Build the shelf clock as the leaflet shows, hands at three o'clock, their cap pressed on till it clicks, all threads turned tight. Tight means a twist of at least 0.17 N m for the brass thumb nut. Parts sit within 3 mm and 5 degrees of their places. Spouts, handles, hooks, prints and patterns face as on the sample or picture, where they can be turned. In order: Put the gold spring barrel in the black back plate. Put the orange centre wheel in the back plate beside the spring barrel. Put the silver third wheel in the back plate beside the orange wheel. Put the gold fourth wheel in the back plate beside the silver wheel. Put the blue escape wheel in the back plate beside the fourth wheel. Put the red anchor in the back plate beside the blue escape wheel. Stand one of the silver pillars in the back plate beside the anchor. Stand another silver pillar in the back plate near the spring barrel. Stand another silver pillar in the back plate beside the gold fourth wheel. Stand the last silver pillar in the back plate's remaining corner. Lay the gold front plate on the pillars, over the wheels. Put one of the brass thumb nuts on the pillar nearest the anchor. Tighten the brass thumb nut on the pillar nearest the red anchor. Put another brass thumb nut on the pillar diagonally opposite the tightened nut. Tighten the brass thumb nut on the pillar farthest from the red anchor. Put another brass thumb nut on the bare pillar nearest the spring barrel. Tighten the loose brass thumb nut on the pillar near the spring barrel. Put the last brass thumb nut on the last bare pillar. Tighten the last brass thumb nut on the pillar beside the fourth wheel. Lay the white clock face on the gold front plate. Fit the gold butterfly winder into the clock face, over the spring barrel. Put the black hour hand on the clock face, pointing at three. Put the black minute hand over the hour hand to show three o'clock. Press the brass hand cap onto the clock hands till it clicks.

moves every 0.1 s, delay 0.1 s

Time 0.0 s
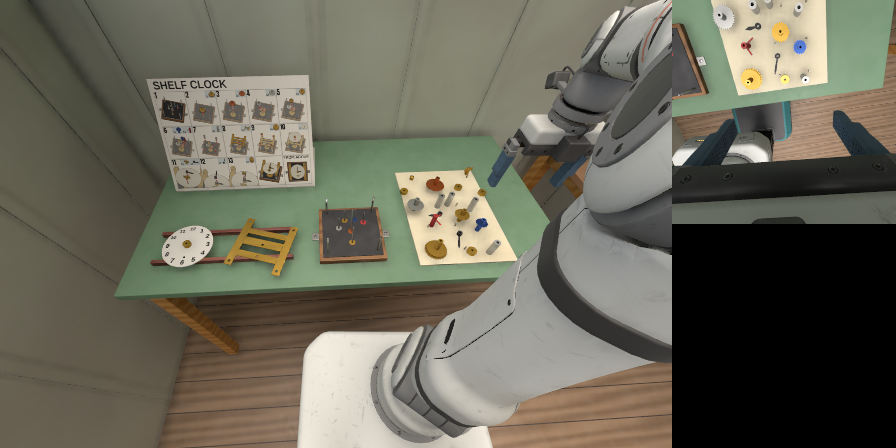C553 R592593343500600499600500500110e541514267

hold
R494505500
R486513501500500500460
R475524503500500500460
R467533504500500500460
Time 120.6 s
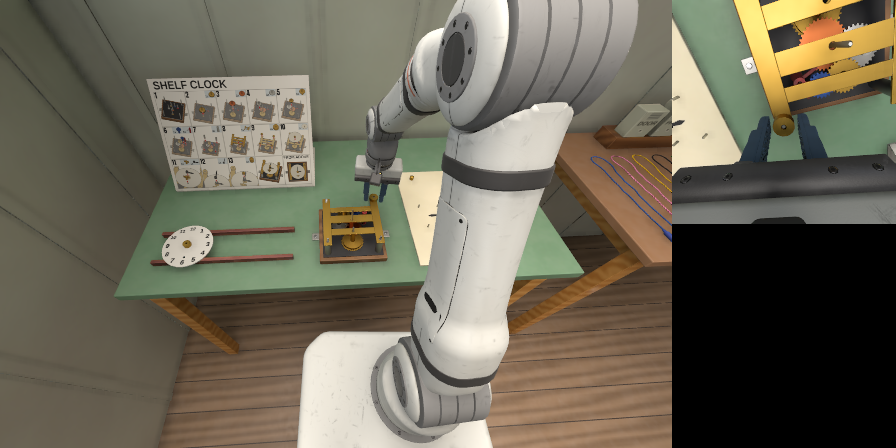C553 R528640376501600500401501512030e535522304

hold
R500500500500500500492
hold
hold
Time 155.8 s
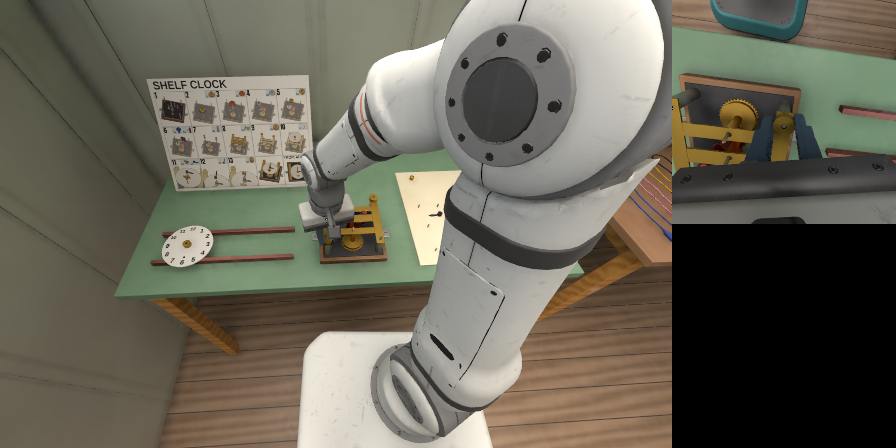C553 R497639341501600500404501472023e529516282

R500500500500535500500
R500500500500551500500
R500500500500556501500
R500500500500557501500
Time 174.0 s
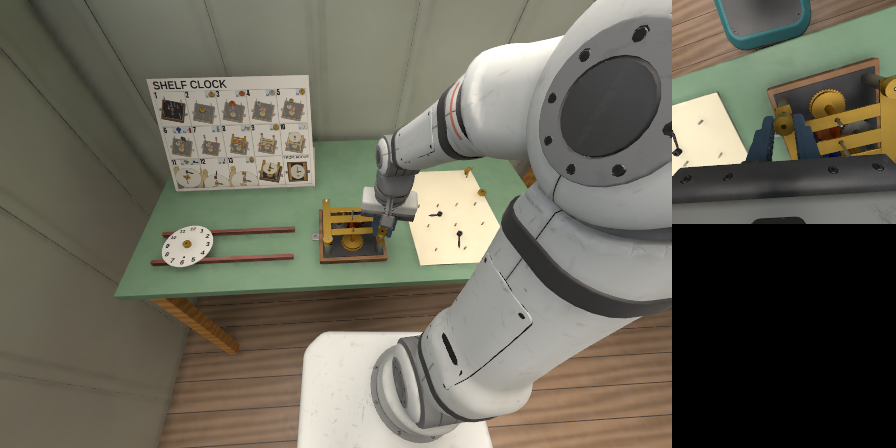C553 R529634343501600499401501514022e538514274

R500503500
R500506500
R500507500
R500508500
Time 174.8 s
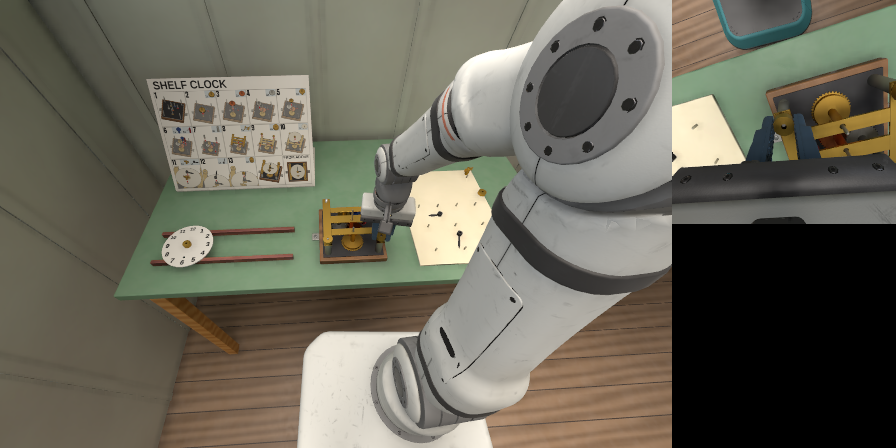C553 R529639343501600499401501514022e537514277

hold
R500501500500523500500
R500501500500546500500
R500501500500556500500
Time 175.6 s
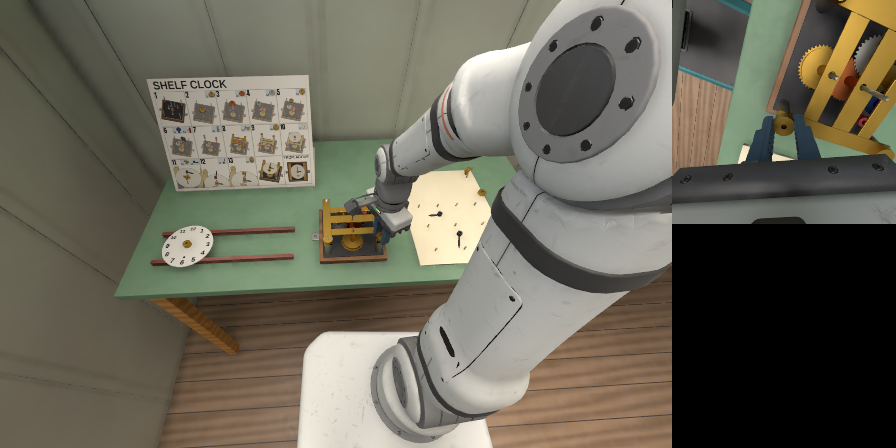C553 R529639343501600499462501592022e537514278

R500501500501558500500
R500501500501558500500
R500501500500557500500
R500501500500557500500
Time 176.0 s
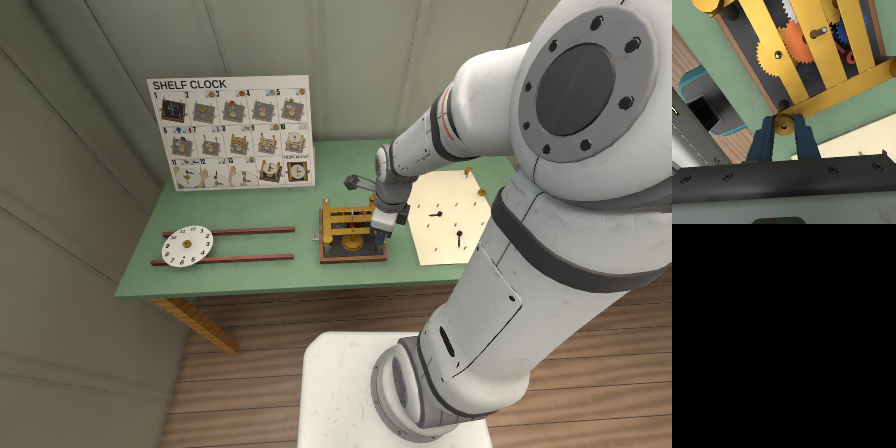C553 R529639343500600499543501590022e537514278

R500501500501557500500
R500501500501557500500
R500501500500558500500
R500501500500558500500
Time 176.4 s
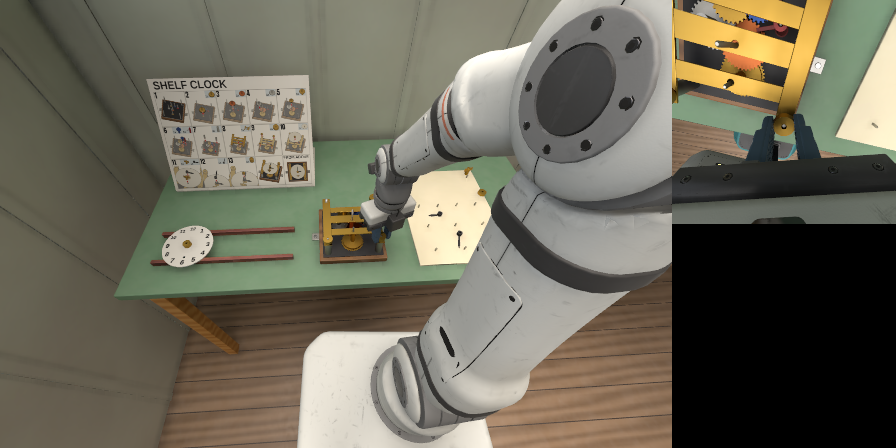C553 R529639343500600499596500530022e537514278

R500500500500557500500
R500500500500557500500
R500500500500557500500
R500500500500557500500
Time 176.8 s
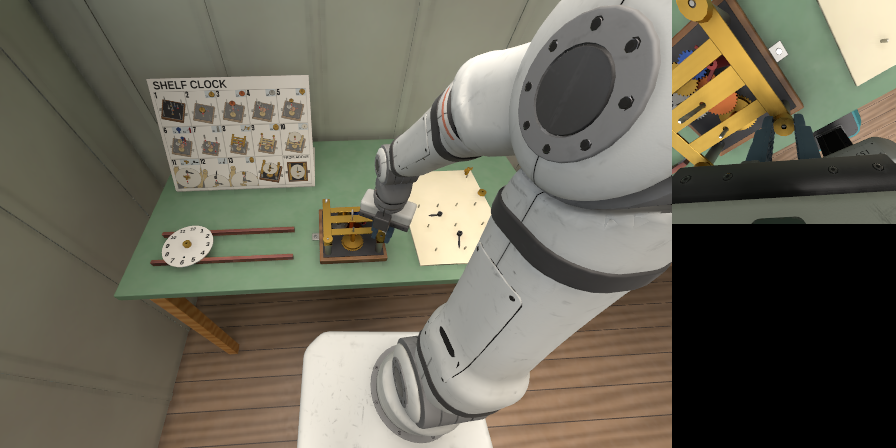C553 R529639343500600499586499449022e537514278

R500500500500557500500
R500500500500557500500
R500500500500556500500
R500500500500556500500
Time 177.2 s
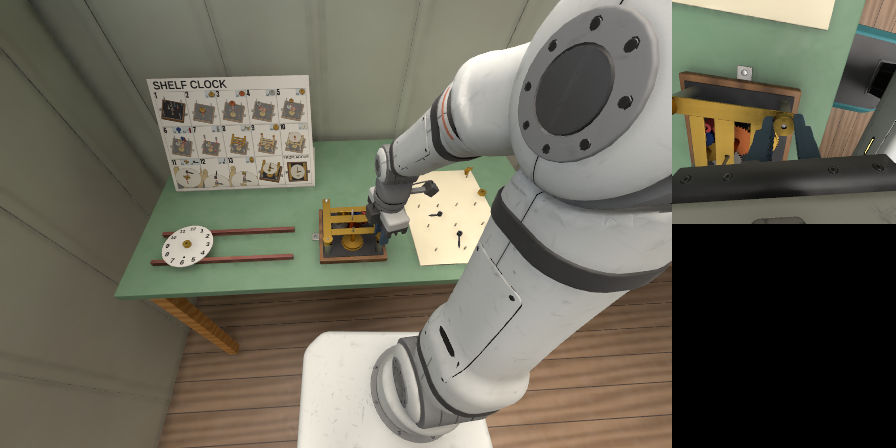C553 R529639343500600499520499402022e537514278

R500500500500557500500
R500500500500557500500
R500500500500557500500
R500500500500556500500
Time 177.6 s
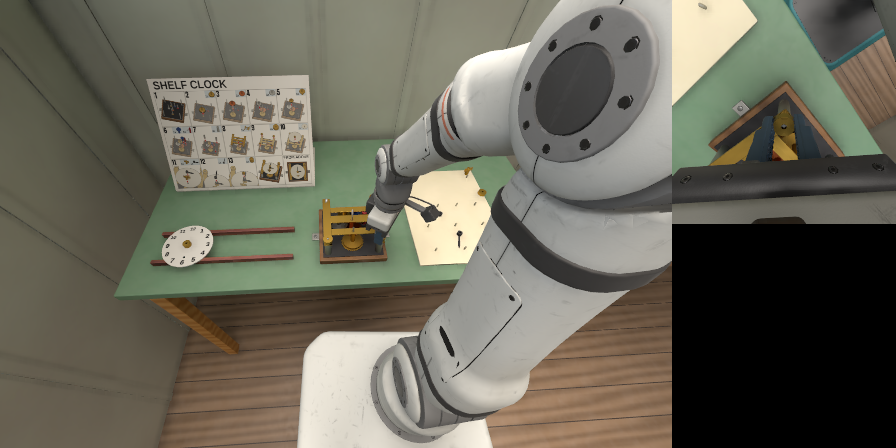C553 R529639343500600499441500419022e537514278

R500500500500553500500
R500500500500534500500
hold
R500500500500502500500
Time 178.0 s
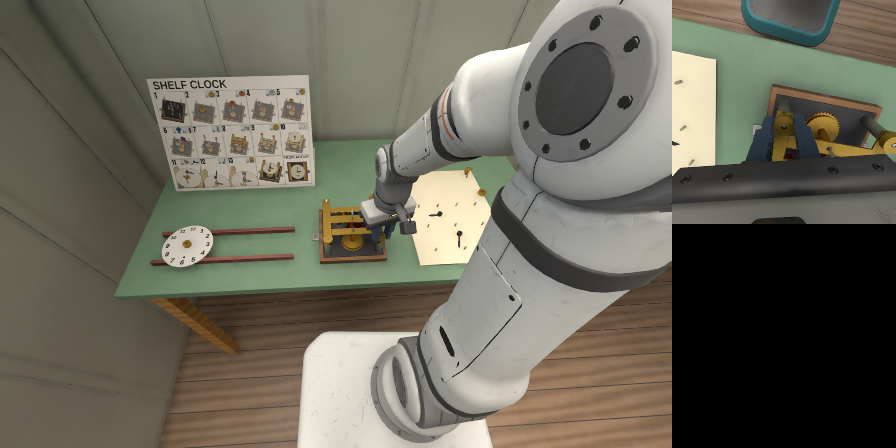C553 R529639343500600499405500467022e537514278

hold
hold
R500500500500500500510
R500500500500500500509
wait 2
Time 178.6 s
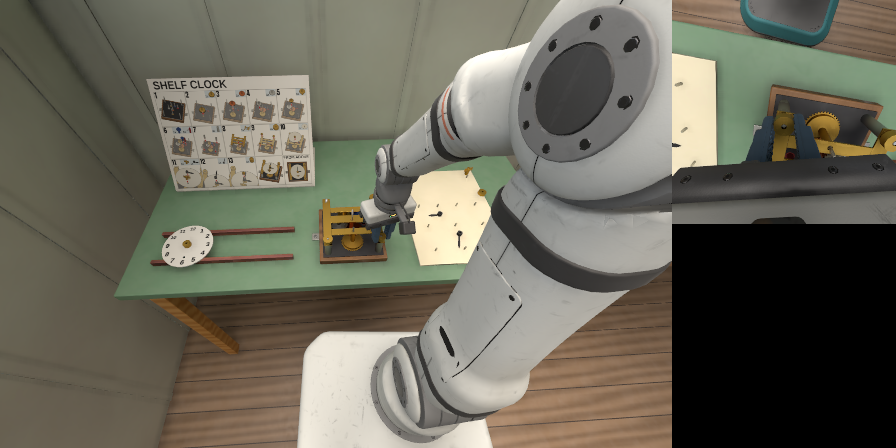C553 R529639343500600499405500468022e537514278

R500500500500496500500
R500500500500477500500
R500500500500456500500
R500500500500445500500
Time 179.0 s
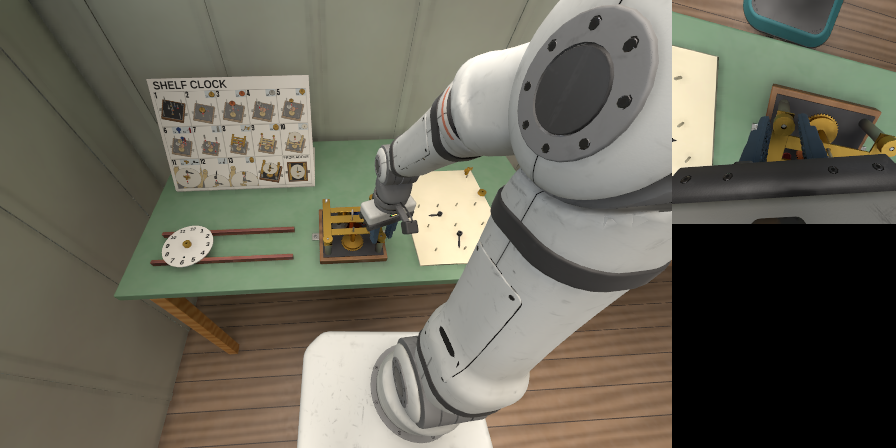C553 R529639343500600499411500455031e537514278

R500500500500443500500
R500500500500443500500
R500500500500443500500
R500500500500443500500
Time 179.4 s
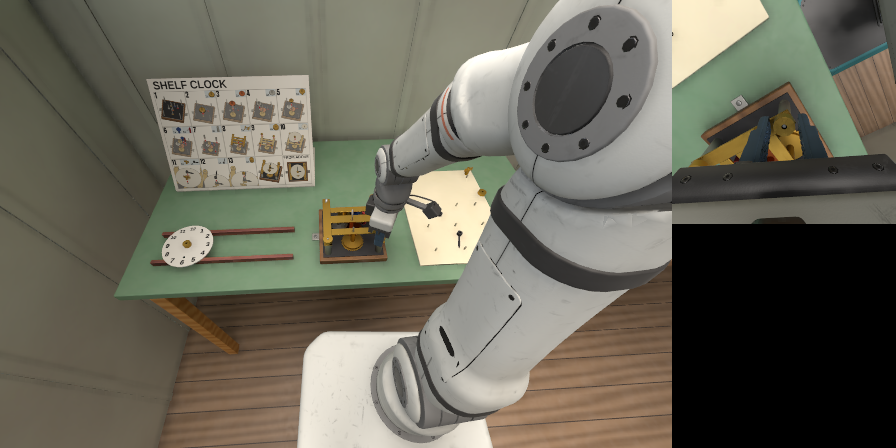C553 R529639343500600499471499404031e537514278

R500500500500443500500
R500500499500443500500
R500499499500443500500
R500499500500443500500
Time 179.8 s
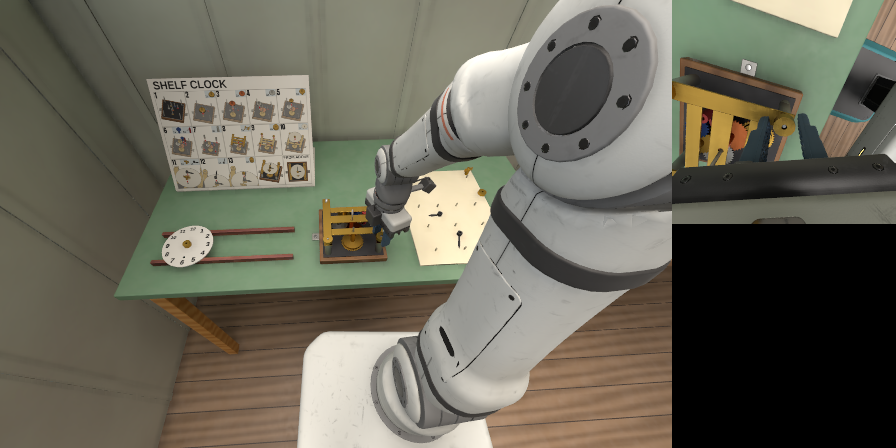C553 R529640343500600499552499415031e537514278

R500500501500443500500
R500500500500443500500
R500500500500443499500
R500500500500443499500
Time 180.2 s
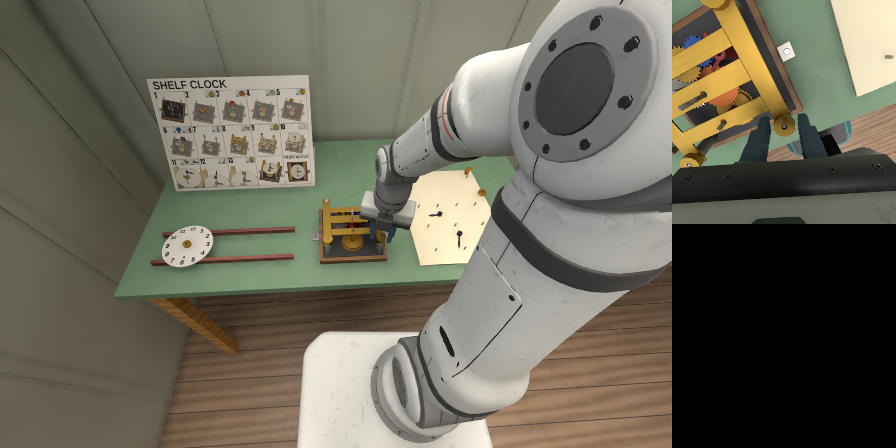C553 R529639343500600499598500481031e537514278

R500500500500443500500
R500500500500443500500
R500500500500443500500
R500500500500443500500
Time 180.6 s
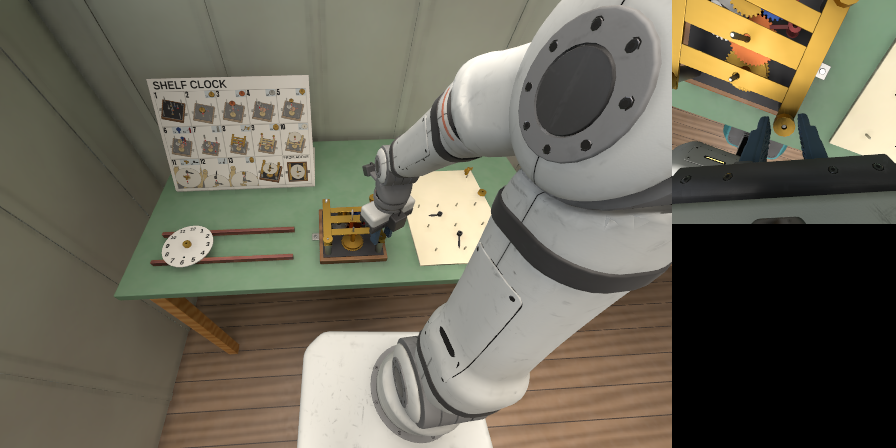C553 R529639343500600500580500560031e537514278

R501500500500443500500
R500499500500443499500
R500500500500443499500
R500500500500443500500
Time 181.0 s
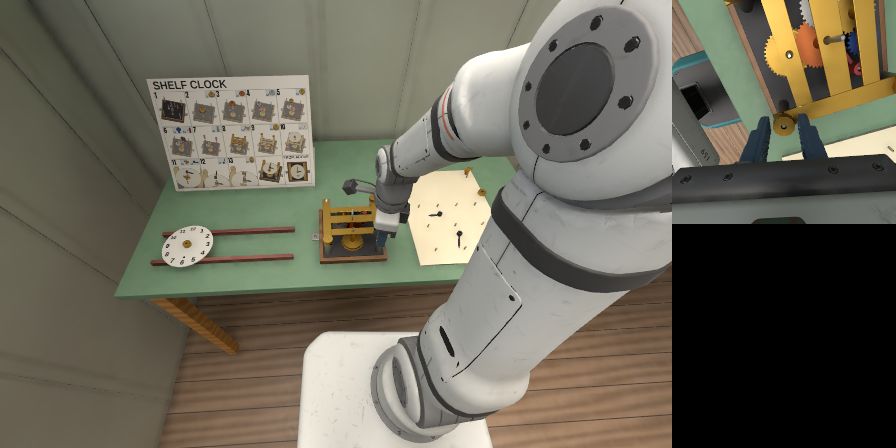C553 R529639343500600500509500600031e537514278

R500500500500443500500
R500499500500443500500
R500500500500443500500
R500500500500443500500
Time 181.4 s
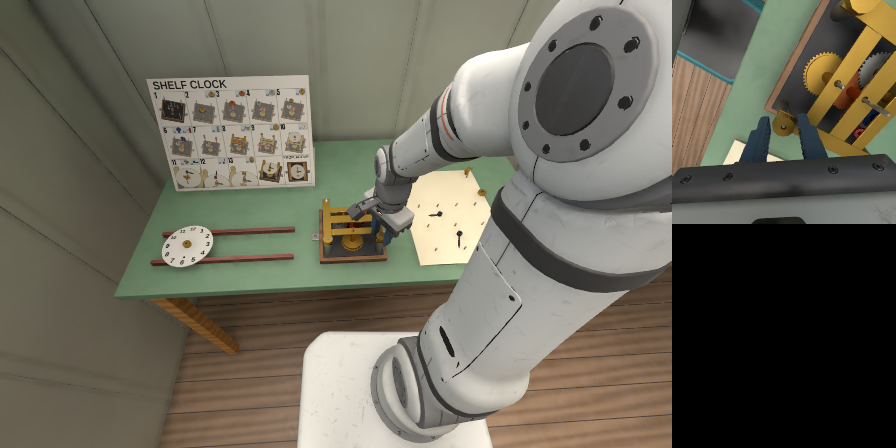C553 R529639343500600500432501573031e537514278

R500500500500447500500
R500500500500466500500
hold
R500500500500498500500
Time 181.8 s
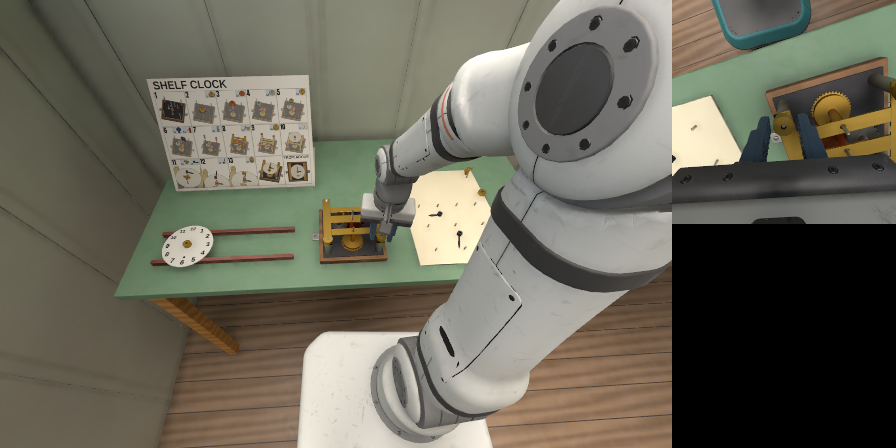C553 R529639343500600499401500512031e537514278

R500500499500500500492
hold
R500499500
R500499500500500500492
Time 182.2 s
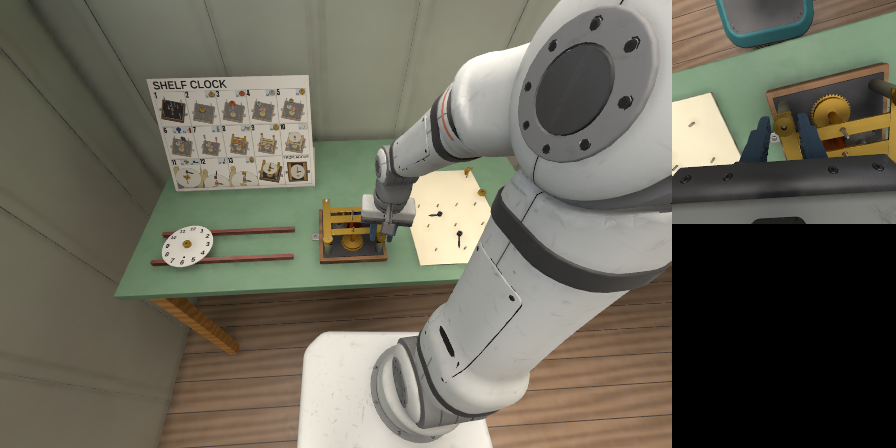C553 R529640343500600499400500510026e537514278

hold
hold
R500499500500504500492
R500499500500523500500
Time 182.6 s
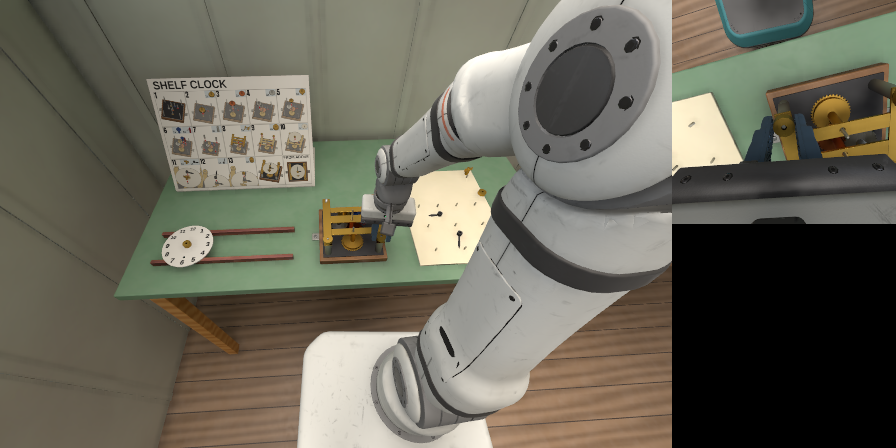C553 R529640343500600499401500510023e537514278

R500499500500544500500
R500499500500555500500
R500499500500557500500
R500499500500557500500
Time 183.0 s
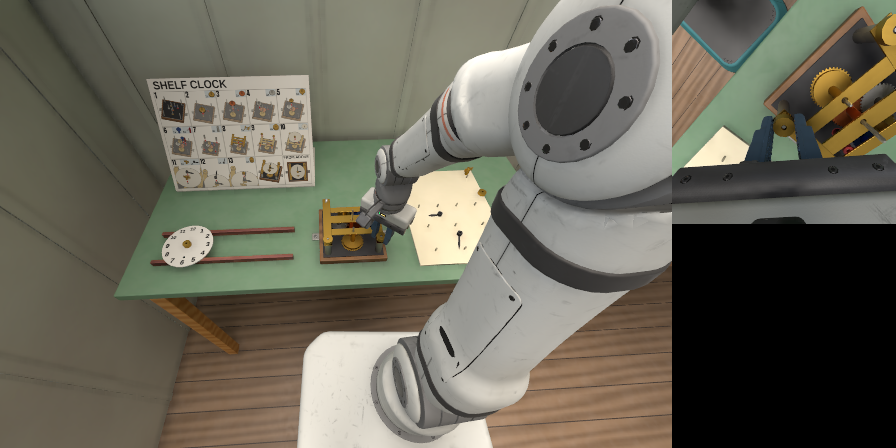C553 R529640343500600499426501567023e537514278

R500499500500557500500
R500499500500557500500
R500499500500557500500
R500499500500557500500
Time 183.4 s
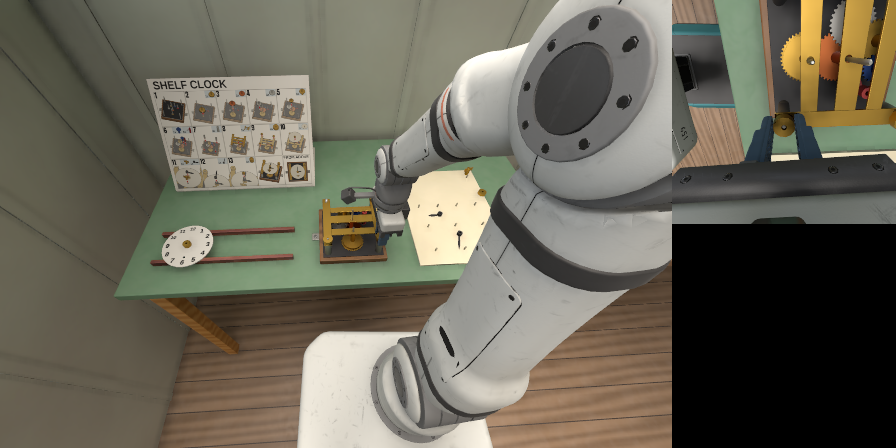C553 R529640343500600499500501600023e537514278

R500499500500557500500
R500499500500557500500
R500499500500557500500
R500499500500557500500
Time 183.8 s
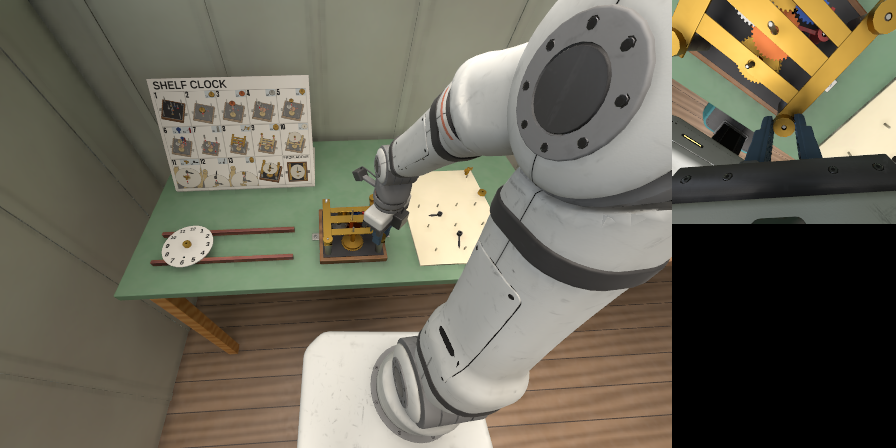C553 R529640343500600499574500567023e537514278

R500499499500557500500
R500499499500557500500
R500499499500558500500
R500499499500558500500
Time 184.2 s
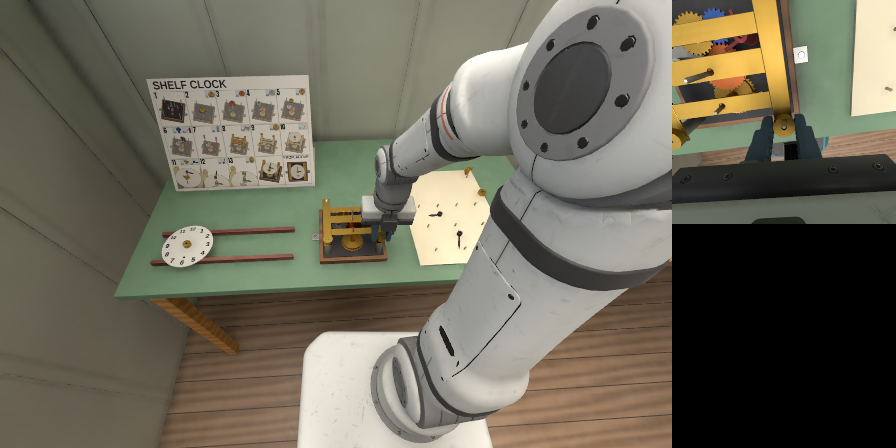C553 R529640343500600499599500490023e537514278

R500499499500557500500
R500499499500557500500
R500499499500557500500
R499499500500557500500
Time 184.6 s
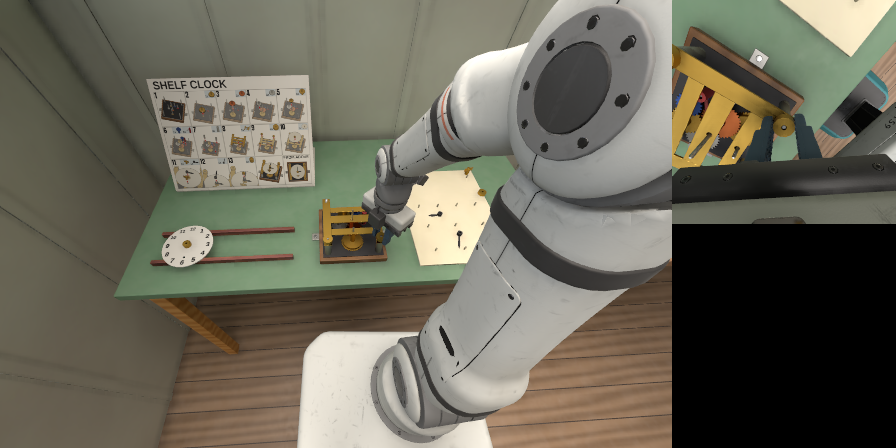C553 R530640343500600499558499419023e537514278

R499499500500557500500
R499499500500557500500
R499499500500557500500
R499499500500557500500
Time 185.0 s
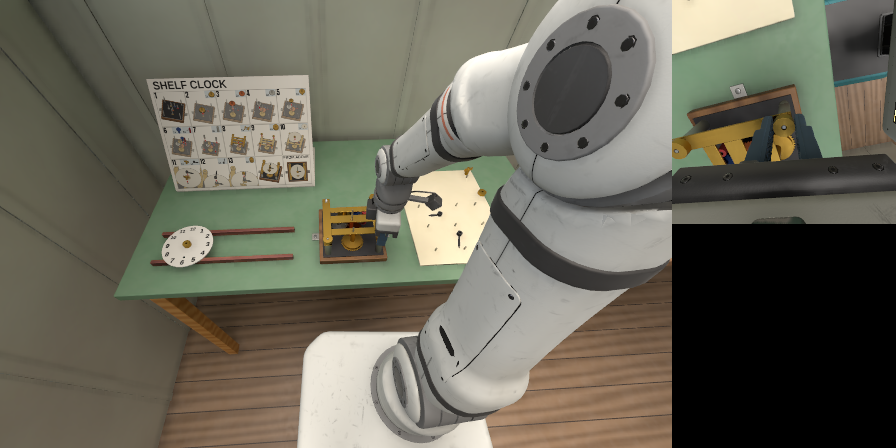C553 R529640343500600499479499402023e537514278

R499499500500557500500
R499499500500557500500
R499499500500553500500
R500499500500534500500
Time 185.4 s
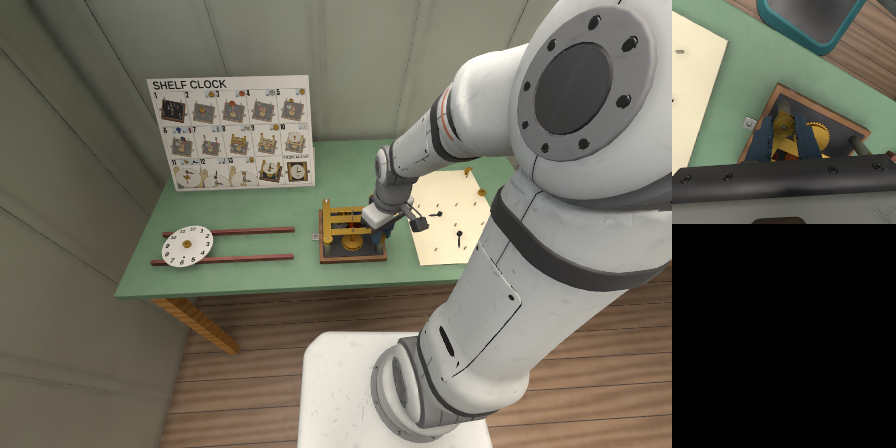C553 R529640343500600499414500449023e537514278

R500499500500513500500
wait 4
R500498500
hold
hold
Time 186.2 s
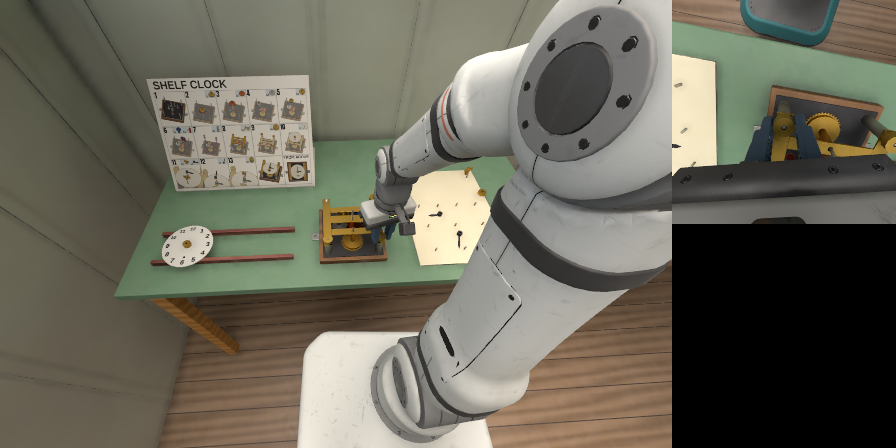C553 R530640343500600499405500468023e537514278

R500498500500500500510
R500498500500500500507
hold
R500498500
R500500500500487500500
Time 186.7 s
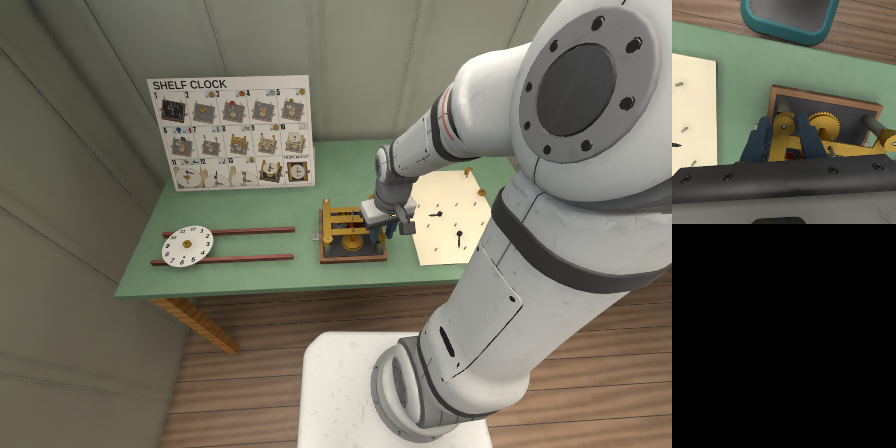C553 R529639343500600499405500468030e537514278

R500500500500465500500
R500500500500449500500
R500500500500444500500
R500500500500443500500
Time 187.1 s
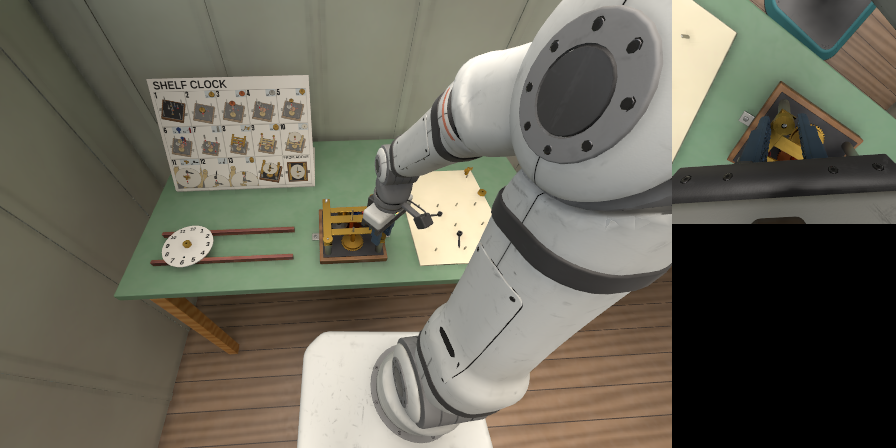C553 R529639343500600500435500424030e537514278

R500500500500443500500
R500500500500443500500
R500500500500443500500
R500499500500443499500
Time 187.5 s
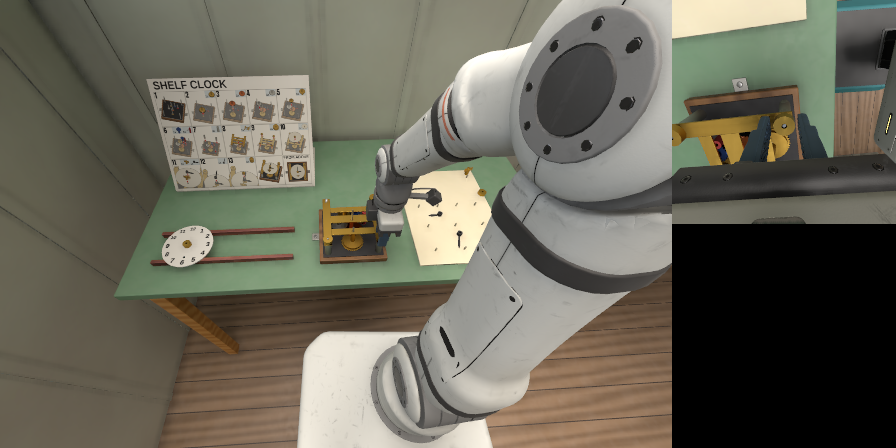C553 R529639343500600500513500401030e537514278

R500499500500443499500
R500500500500443500500
R500500500499443500500
R500500500499443500500
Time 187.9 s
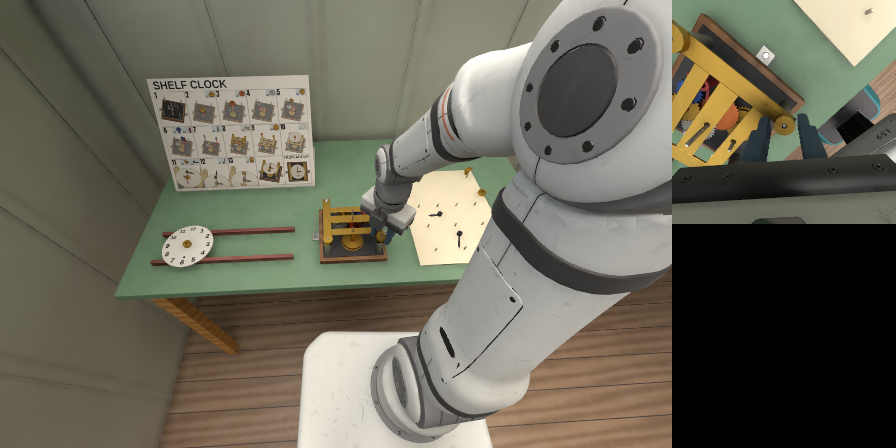C553 R529639343500600500582500443030e537514277

R500500500500443500500
R500500500500443500500
R500500499500443500500
R500500500500443500500
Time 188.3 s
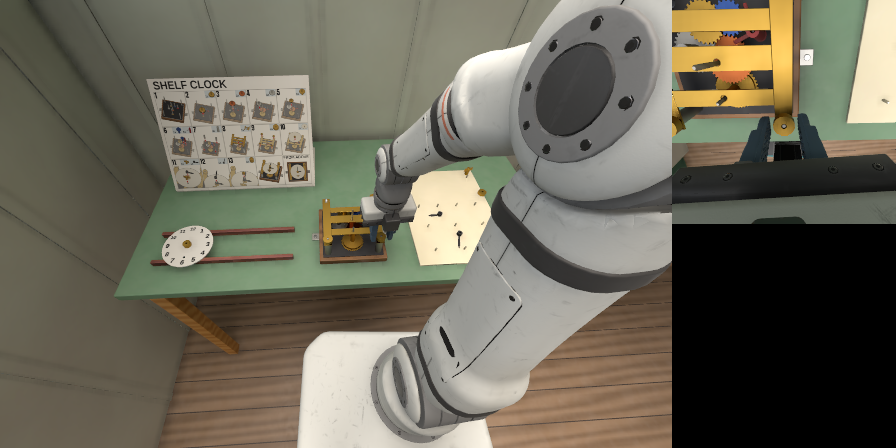C553 R529639343500600499597500523030e537514278

R500499500500443500500
R500499500500443500500
R500500500500443500500
R500500500500443500500
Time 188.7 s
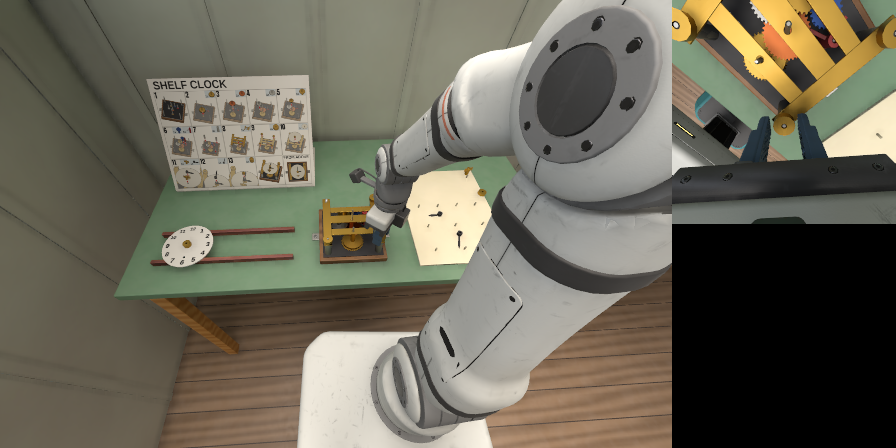C553 R529639343500600499548501588030e538514278

R500500500500443500500
R500500500500443500500
R500500500501443500500
R500500500501443500500
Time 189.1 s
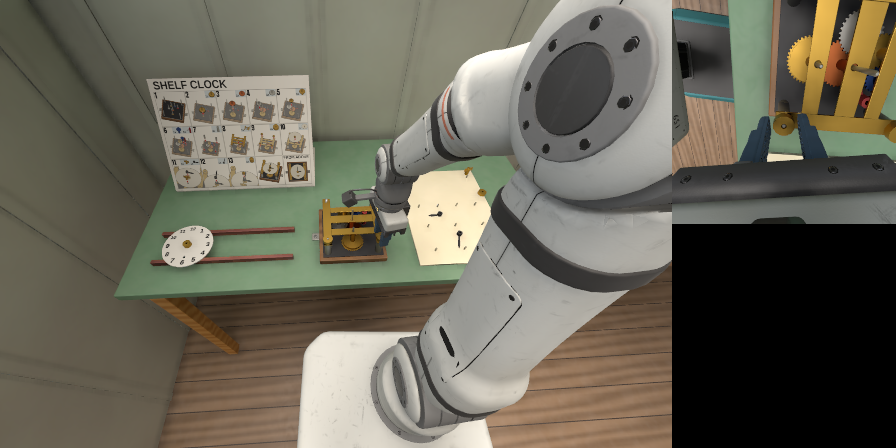C553 R529639343500600499467501594030e537514278

R500500499500443499500
R500500500500443499500
R500500500500443500500
R500499500500456500500
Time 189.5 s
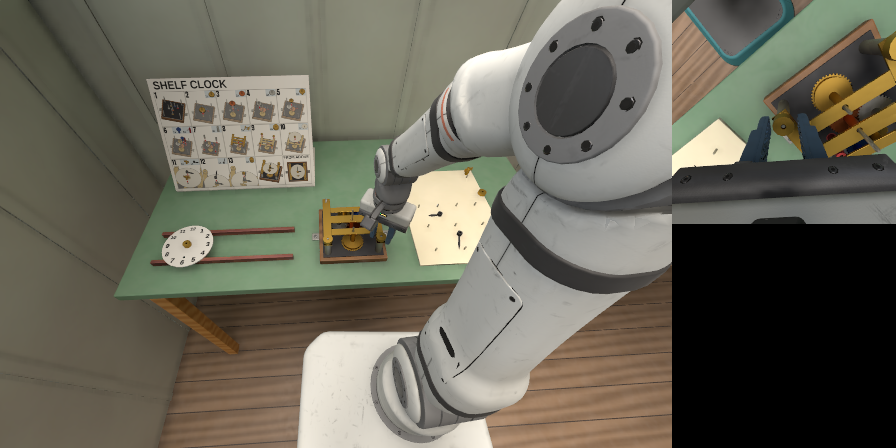C553 R529639343501600500408501539030e537514278

R500499500500478500500
hold
hold
R500500500500500500492
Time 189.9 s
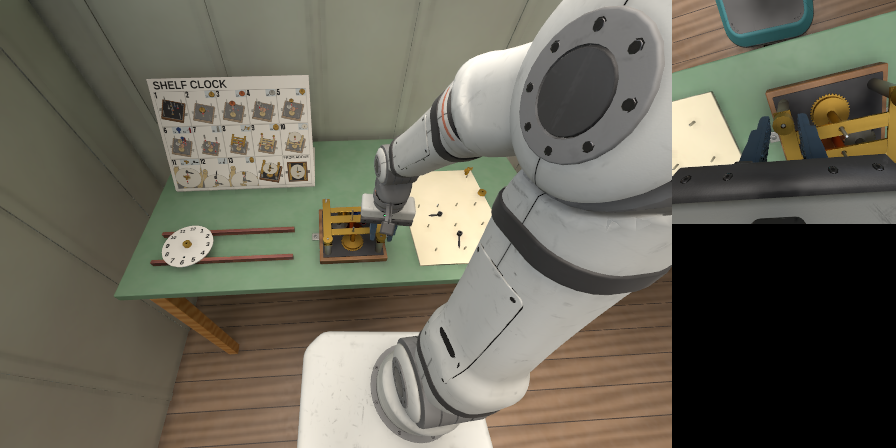C553 R529639343501600500400501510030e537514277

hold
hold
R500500500500500500492
R500500500
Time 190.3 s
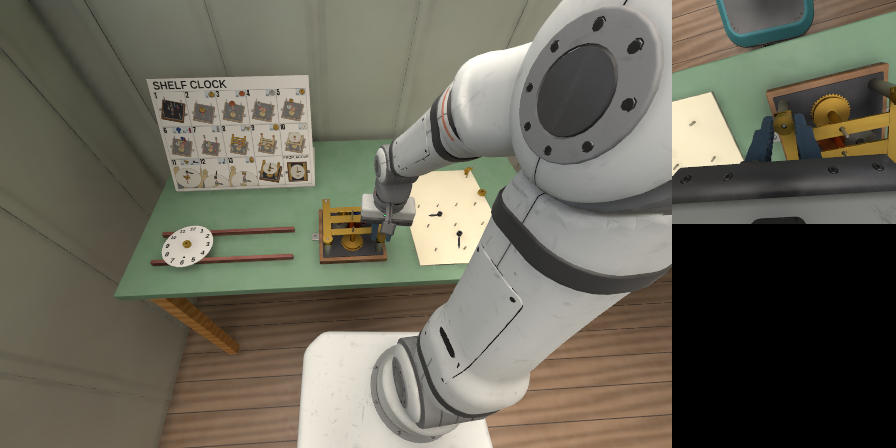C553 R529639343501600500400501510023e537514278

hold
R500500500500513500492
R500500500500535500500
R500500500500551500500
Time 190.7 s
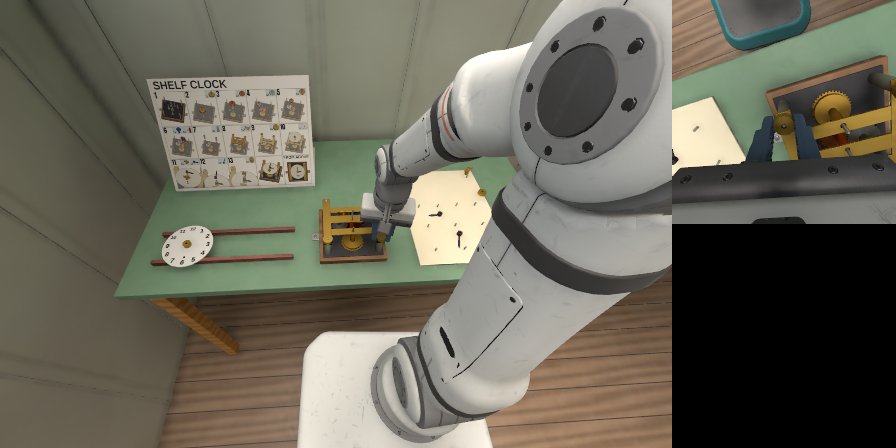C553 R529639343501600500403501523022e537514277

R500500500500556500500
R500500500500557500500
R500500500500557500500
R500500500500557500500
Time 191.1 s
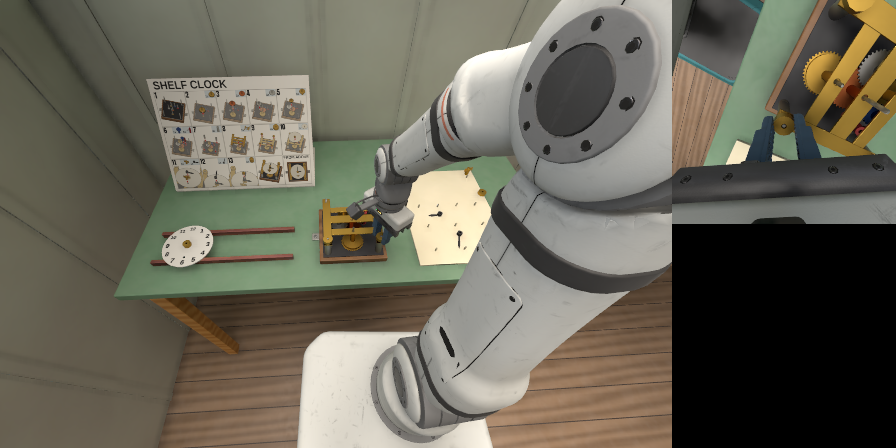C553 R529639343501600499450501587022e537514278

R500500500501557500500
R500500500501557500500
R500500500501557500500
R500500500500557500500
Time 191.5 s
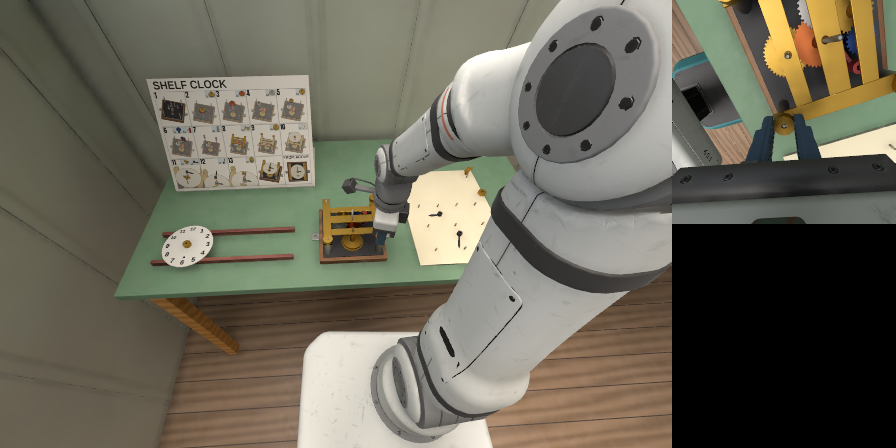C553 R529639343501600499531501595022e537514278

R500500500500557500500
R500500500501557500500
R500500500501557500500
R500500500500557500500
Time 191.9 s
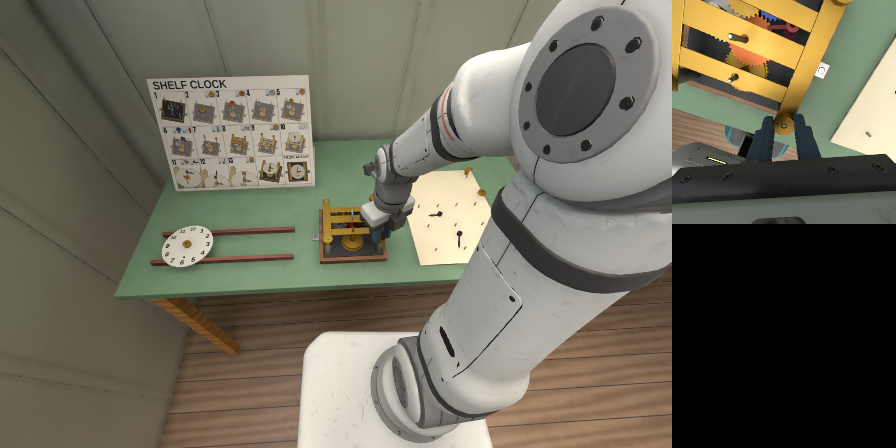C553 R529639343501600500591500541022e537514278

R500500500500557500500
R500500500500557500500
R500500500500557500500
R500499500500557500500
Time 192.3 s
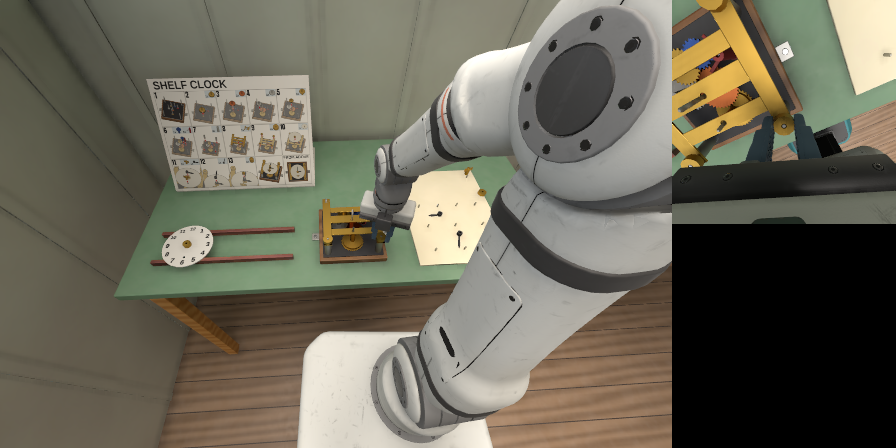C553 R529639343501600499591499460022e537514278

R500499500500557500500
R500499500501557500500
R500499500501558500500
R500499500501558500500
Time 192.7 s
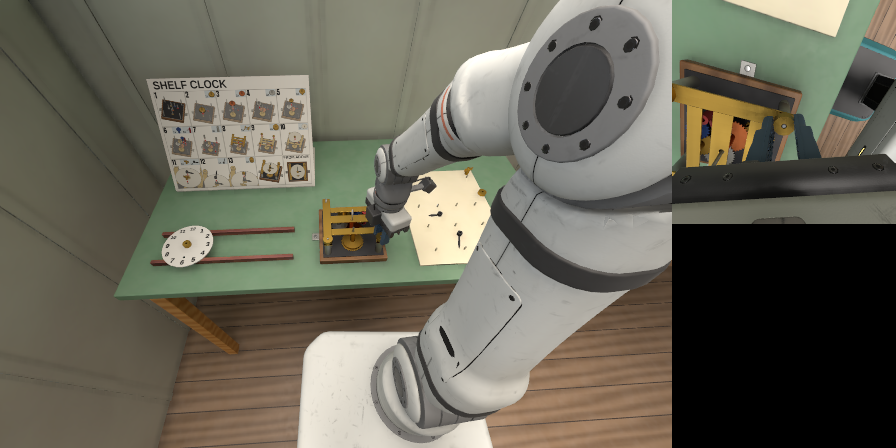C553 R530639343501600499531499405022e537514278

R500499500501557500500
R500499500501557500500
R500499500501557500500
R500499500501557500500
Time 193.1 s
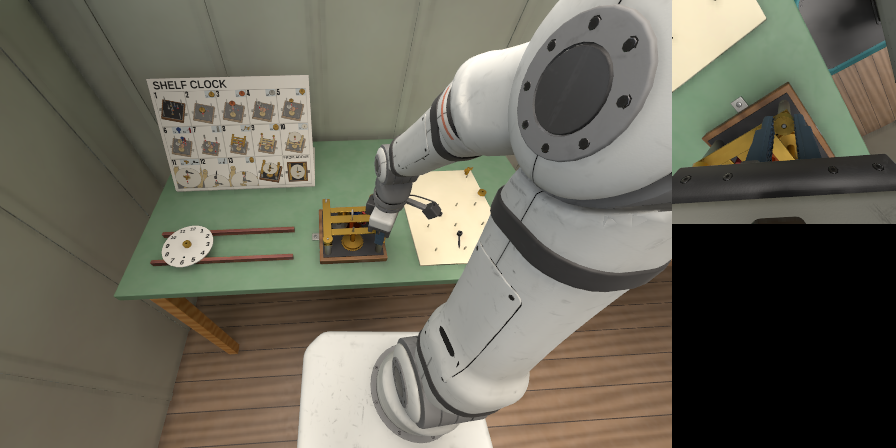C553 R529639343501600499450499413022e537514278

R500499500501557500500
R500499500501544500500
R500499500500522500500
R500499500500506500500
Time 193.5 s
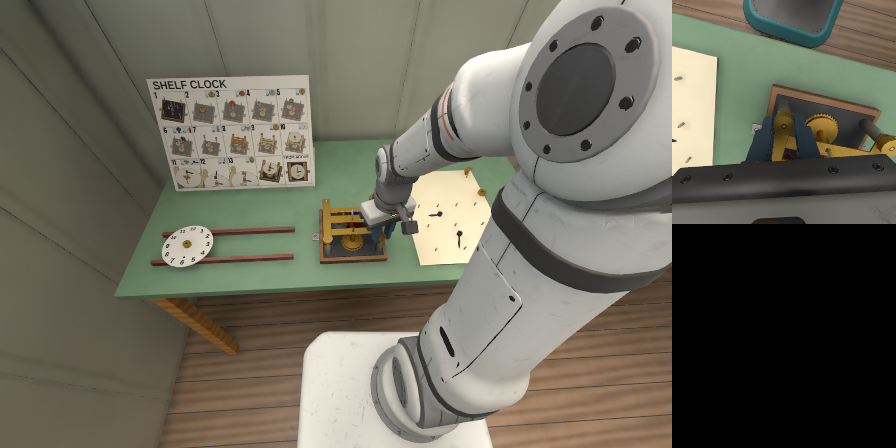C553 R529639343500600499406500466022e538514278

hold
hold
R500499500500500500510
R500499500500500500509
hold
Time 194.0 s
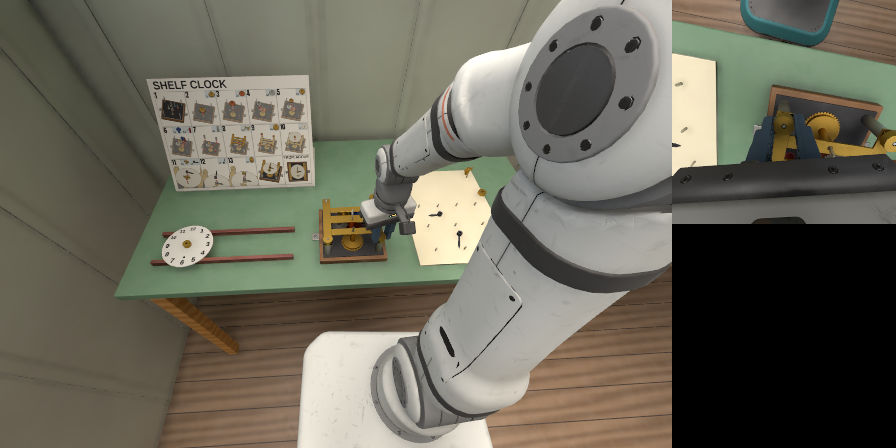C553 R529639343500600499405500468025e537514278

hold
R500500500500489500500
R500500500500469500500
R500500500500455500500
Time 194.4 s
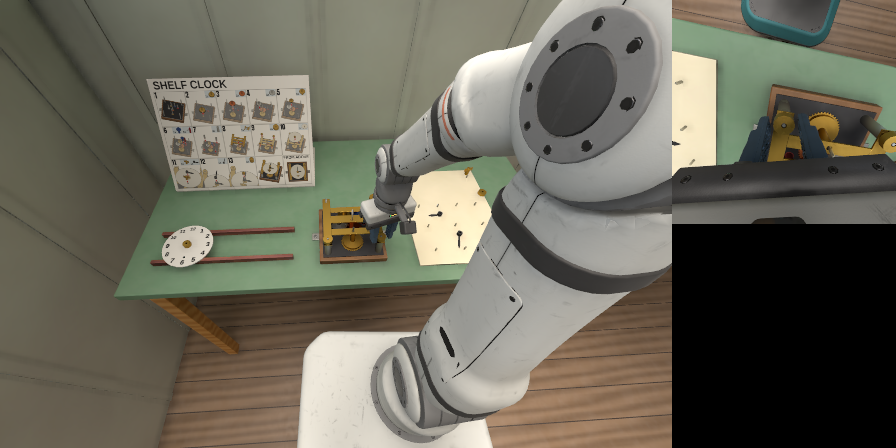C553 R529639343500600499407500462031e538514278

R500500500500450500500
R500500500500450500500
R500500500500450500500
R500500500500449500500
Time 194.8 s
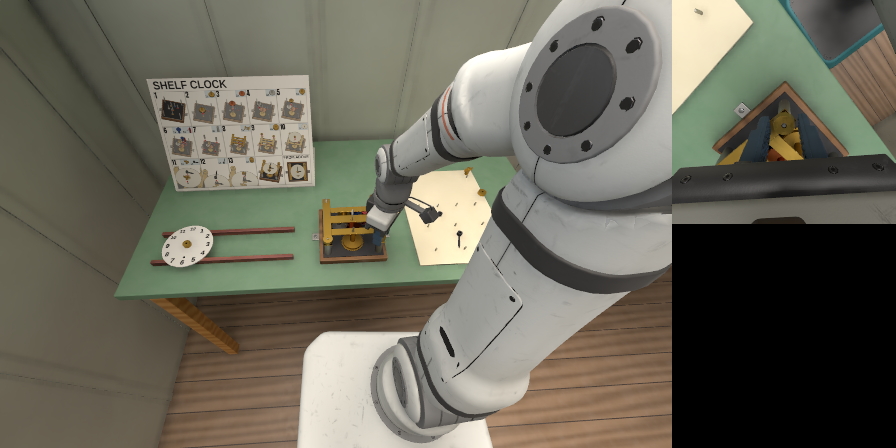C553 R529639343500600499453500412031e537514278

R500500500500449500500
R500500500500450500500
R500500500500450500500
R500500500500450500500
